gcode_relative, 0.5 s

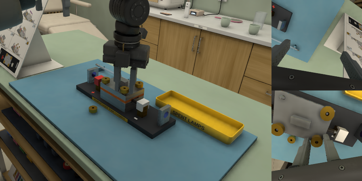R 552 -260 950, 0 0 -100, 28 -96 0, 29. L 626 69 1098, 0 0 -100, 0 100 0, 110. Camera 50 -554 1258, 78 40 -48, 49 -87 7

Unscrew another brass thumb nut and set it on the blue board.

T1 G91 G1 X-0.2 Y0.1 Z-0.1 A-0.1 B0.2 C-63.9 S28.7
T2 G91 G1 X0.0 Y0.1 Z0.0
